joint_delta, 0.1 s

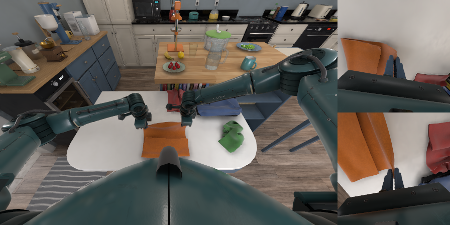R joints 95 19 -126 94 -100 53 -10, 478 -82 890, 18 1 -98, 98 0 18, 6. L joints 60 35 -81 100 56 -81 -25, 464 128 886, 17 -1 -99, 99 0 17, 4. Torso joints 475. Base. Head 0 49. Camera 107 0 1400, 66 0 -75, 0 -100 0

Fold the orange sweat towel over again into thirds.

R521511486575428502592501 L494527489573456497550498
